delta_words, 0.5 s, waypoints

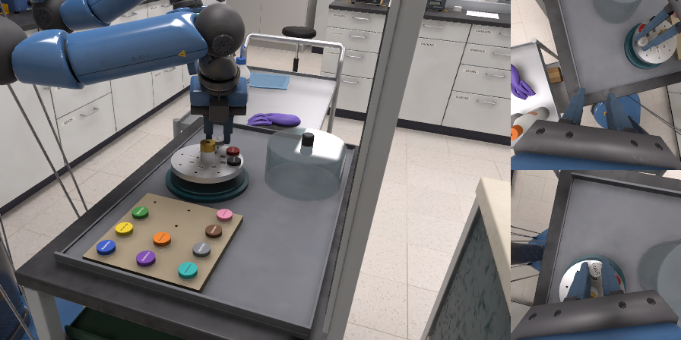R -52 335 713, -3 93 36, 100 -1 9, 23. L -102 259 899, 26 94 -23, -66 0 -75, 40. Base. Camera 417, 3 50 87, 100 -6 0

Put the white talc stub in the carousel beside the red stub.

R down 8 close 7 L near 1 B500500500
